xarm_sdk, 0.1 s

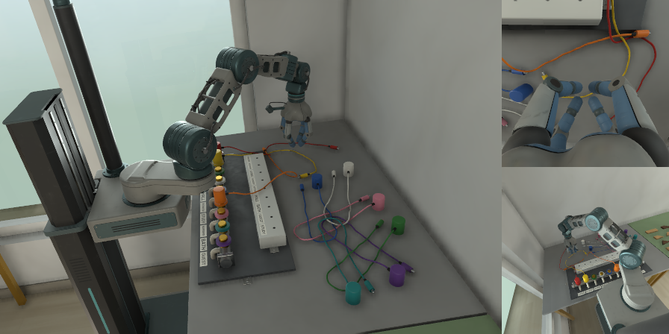R 578 241 85, -5 -1 -100, 73 69 -5, 22, tips 0 -20 157, 21 0 157, 0 21 158, -21 0 157. Base. Camera 291 -1046 782, 7 85 -52, 98 -14 -10
arm.set_servo_cartesian([577.6, 240.6, 85.0, -177.3, -1.6, 133.3])
arm.set_gripper_position(118)
arm.move_thumb(0.0, -20.4, 157.4)
arm.move_index(21.1, 0.0, 157.2)
arm.move_middle(0.0, 20.8, 157.5)
arm.move_ring(-20.8, 0.0, 157.4)
base.move(0.0, 0.0, 0.0)

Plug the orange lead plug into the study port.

arm.set_servo_cartesian([550.6, 242.7, 80.0, -171.6, -1.7, 110.2])
arm.move_thumb(0.0, -20.5, 157.2)
arm.move_index(20.9, 0.0, 157.1)
arm.move_middle(0.0, 21.4, 157.7)
arm.move_ring(-20.9, 0.0, 157.4)
